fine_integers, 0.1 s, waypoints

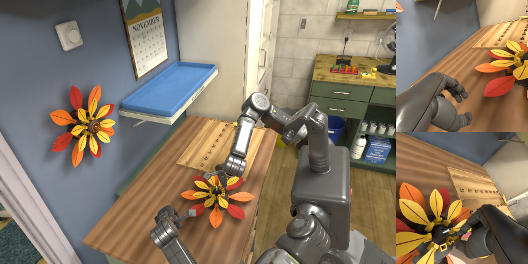R 424 23 95, -4 -4 -100, 68 -73 0, 0, tips 15 37 125, 16 56 126, 6 45 63, -10 43 56, -22 42 51. L 533 249 63, -8 -37 -93, -78 60 -17, 26, tips 15 -26 124, 24 -68 126, 6 -67 125, -10 -40 66, -21 -39 60. Base. Camera 145 752 920, 38 -73 -57, -90 -42 -6
42376,2320,9490,29013,11357,-877,0,1493,3668,12480,1592,5584,12621,642,4490,6267,-1050,4303,5585,-2178,4153,5110,53308,24917,6333,12261,-25940,4460,2635,1503,-2609,12447,2355,-6751,12572,618,-6738,12510,-971,-3997,6633,-2132,-3908,5965,0,0,0

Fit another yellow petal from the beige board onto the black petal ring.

42457,2316,9514,29018,11439,-827,0,1759,5067,12067,1832,4222,12116,640,4492,6259,-1074,4338,5555,-2134,4148,5112,53370,24860,6374,12262,-25938,4444,2650,1515,-2649,12413,2365,-6765,12596,616,-6750,12511,-974,-4003,6664,-2098,-3934,5984,-14,-13,0
